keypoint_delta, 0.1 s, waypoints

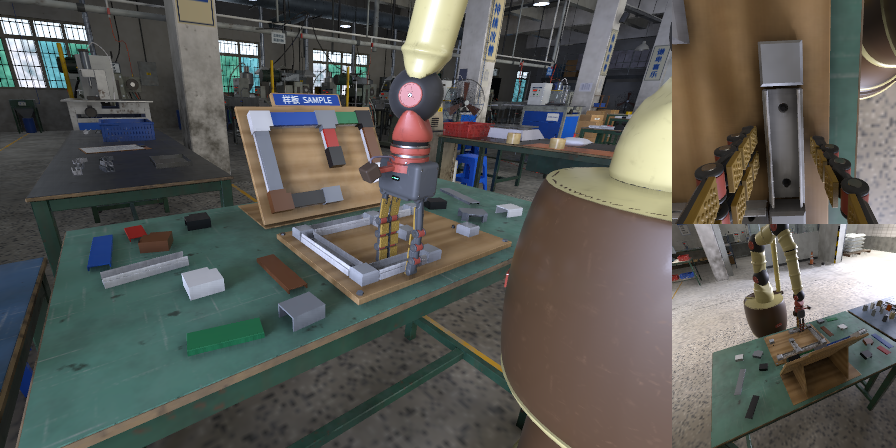R 121 272 554, -1 100 1, 55 1 -83, 52. Base. Camera 307, 1 36 93, 100 -2 0

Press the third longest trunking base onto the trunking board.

R499501500501500500501499500 B500499500
